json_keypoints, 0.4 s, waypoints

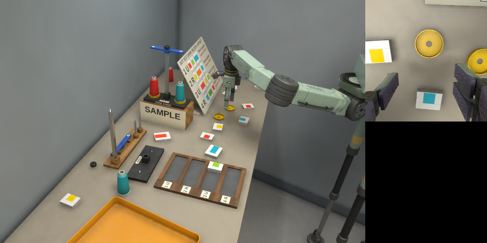R 722 -99 101, 0 1 -100, -3 -100 -1, 72. Base. Camera 595 1288 859, 20 -82 -54, -97 -26 3
{"arm": {"points": [722.1, -99.7, 220.5, 723.3, -52.7, 100.8, 720.5, -145.0, 100.2]}, "base": [0.0, 0.0, 0.000]}

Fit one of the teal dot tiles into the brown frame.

{"arm": {"points": [726.3, -222.2, 217.4, 749.2, -181.5, 97.6, 703.9, -262.0, 97.2]}}
